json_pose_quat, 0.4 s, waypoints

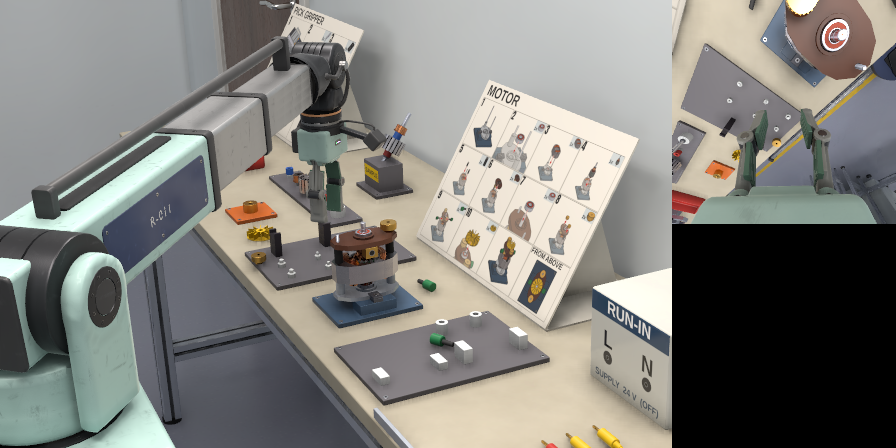R 571 548 126, 0 0 -100, -76 -65 0, 43. Base. Camera -27 -997 729, 34 87 -36, 92 -39 -6
{"arm": {"position": [0.571, 0.548, 0.126], "rotation": [0.003, 0.908, -0.419, 0.000], "gripper": 0.043}, "base": [0.000, 0.000, 0.000]}

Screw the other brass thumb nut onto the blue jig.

{"arm": {"position": [0.518, 0.637, 0.091], "rotation": [0.003, 0.984, -0.180, -0.005]}}
